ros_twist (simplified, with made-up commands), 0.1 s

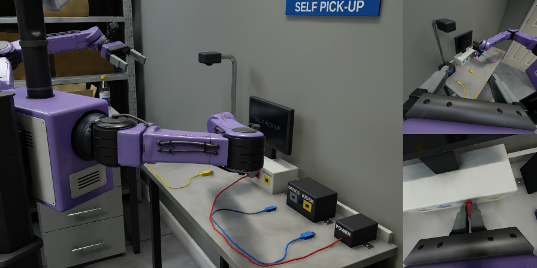R 565 -337 52, 49 -26 -83, -47 -88 0, 12. L 544 162 377, 10 -91 -39, -99 -6 -11, 94. Camera -507 -898 563, 78 55 -30, 58 -81 0

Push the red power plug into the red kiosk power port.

right_twist: {linear: {x: 0.005, y: 0.002, z: -0.001}, angular: {x: 0.00, y: 0.04, z: 0.00}}
right_gripper: {position: 0.026}
left_twist: {linear: {x: 0.000, y: 0.000, z: 0.000}, angular: {x: 0.00, y: 0.00, z: 0.00}}
left_gripper: {position: 0.094}
